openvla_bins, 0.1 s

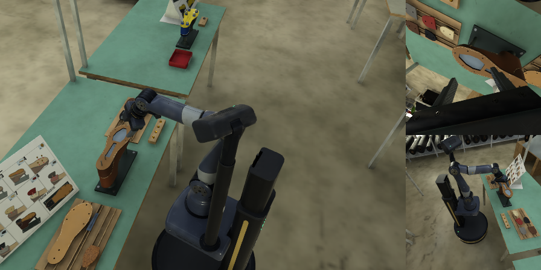R -322 -38 1469, -50 42 75, 33 90 -28, 76. Base. Camera 1318, 8 -69 -72

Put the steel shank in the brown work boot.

118 143 116 132 120 117 176 128 128 128
